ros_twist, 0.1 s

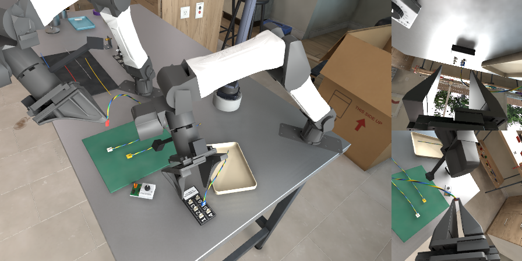R 426 -190 193, 12 73 -67, 73 39 56, 9. L 421 18 48, 46 53 -71, -79 61 -6, 64. Camera 736 92 533, -71 -19 -68, -33 94 9

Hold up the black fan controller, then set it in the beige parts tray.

right_twist: {linear: {x: 0.000, y: 0.000, z: 0.000}, angular: {x: 0.00, y: 0.00, z: 0.00}}
right_gripper: {position: 0.000}
left_twist: {linear: {x: 0.000, y: 0.000, z: 0.000}, angular: {x: 0.00, y: 0.00, z: 0.00}}
left_gripper: {position: 0.064}
